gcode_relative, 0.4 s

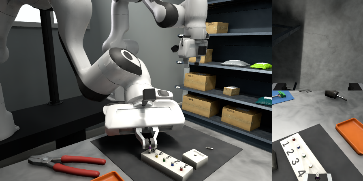R 719 -172 39, 68 -53 -52, -62 -79 0, 4. L 572 314 166, 0 0 -100, 0 100 0, 80. Camera 966 -485 270, -65 71 -26, 74 68 0

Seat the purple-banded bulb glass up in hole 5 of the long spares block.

T1 G91 G1 X0.3 Y-0.4 Z-1.8 A0.0 B0.0 C0.0 S3.9
T2 G91 G1 X0.1 Y0.0 Z0.0
